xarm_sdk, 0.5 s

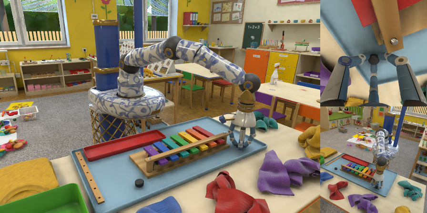R 676 96 23, 0 0 -100, -47 88 0, 24, tips 0 -19 146, 17 10 146, -17 10 147. Base. Camera 1041 -669 466, -70 63 -34, 67 74 1
arm.set_servo_cartesian([675.6, 95.6, 23.4, 180.0, -0.1, -151.7])
arm.set_gripper_position(141)
arm.move_thumb(0.0, -19.1, 146.4)
arm.move_index(17.3, 10.4, 146.2)
arm.move_middle(-17.0, 10.5, 146.6)
base.move(0.0, 0.0, 0.0)

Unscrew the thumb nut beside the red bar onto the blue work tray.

arm.set_servo_cartesian([675.7, 95.8, 23.5, 179.9, -0.1, -151.7])
arm.set_gripper_position(184)
arm.move_thumb(0.0, -23.6, 146.7)
arm.move_index(20.4, 13.0, 146.6)
arm.move_middle(-19.9, 11.7, 147.2)
base.move(-0.1, -0.1, 0.0)
